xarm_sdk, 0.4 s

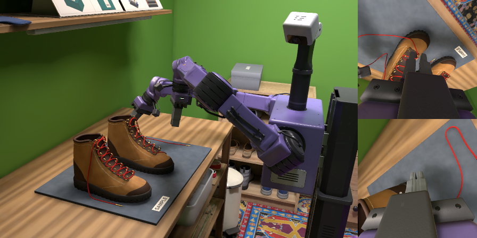R 723 -42 131, 60 17 -79, -30 -86 -41, 3. L 477 66 202, 10 10 -99, -48 87 4, 12. Base. Camera 58 1267 671, 30 -89 -34, -94 -33 4
right.set_servo_cartesian([723.5, -42.5, 130.7, -152.2, -27.4, -33.0])
right.set_gripper_position(28)
left.set_servo_cartesian([477.4, 65.8, 202.1, 177.6, 7.8, -151.3])
left.set_gripper_position(112)
base.move(0.0, 0.0, 0.0)

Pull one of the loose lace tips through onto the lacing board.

right.set_servo_cartesian([745.7, -33.6, 60.8, -159.3, -33.7, -21.1])
right.set_gripper_position(1)
left.set_servo_cartesian([477.2, 65.2, 202.1, 177.6, 7.9, -151.2])
